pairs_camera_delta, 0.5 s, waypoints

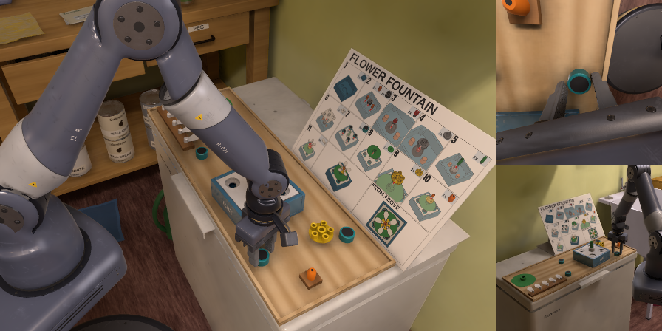R 28 182 865, -1 75 66, -68 48 -55, 39. Base. Camera 746, 0 -75 -67

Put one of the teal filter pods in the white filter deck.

position x=+0 y=-15 z=-10 rotation rx=+0.2 ry=+0.2 rz=+0.1 grip=-12 | base forward=+0 left=+0 turn_left=+0.0
